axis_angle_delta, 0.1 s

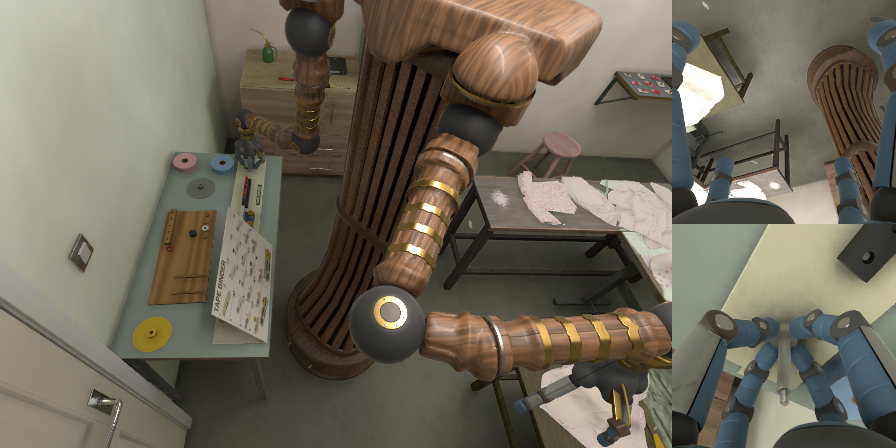R 12 -706 31, 0 -1 -100, 63 -78 1, 22, tips 0 -20 178, 21 0 178, 0 21 177, -20 0 178. L 218 690 601, 0 0 -100, 94 -34 0, 195, tips 0 110 179, 110 0 179, 0 -110 179, -110 0 179. Base. Camera 734 451 1339, -48 -38 -79, -71 70 10

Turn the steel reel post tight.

right position: 0.1 -0.1 0.1; rotation: 0.00 0.00 -1.00 20.0; gripper: 0.7; thumb: 0.0 1.0 -0.5; index: -1.4 0.0 -0.7; middle: 0.0 -1.3 -0.6; ring: 1.5 0.0 -0.8
left position: 0.0 0.0 0.0
base: 0.0 0.0 0.0
